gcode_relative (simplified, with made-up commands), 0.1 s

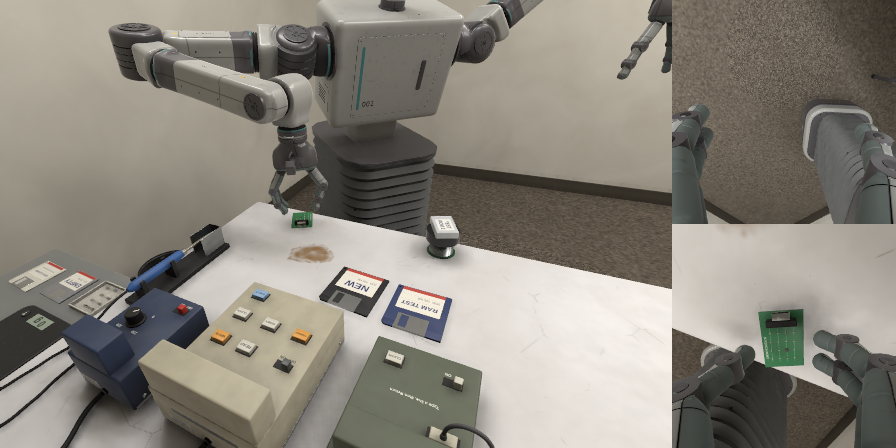R 349 -331 783, 0 0 -100, -29 -96 0, 52, tips 0 -35 145, 12 34 147, -12 34 146. L 496 425 1025, 0 0 -100, 0 -100 0, 126, tips 0 75 145, 12 -74 147, -12 -74 147. Camera 1026 -464 1138, -82 26 -51, 33 94 -4

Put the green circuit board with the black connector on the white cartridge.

T1 G91 G1 X0.4 Y0.0 Z-2.6 A0.0 B0.0 C0.3 S52.7
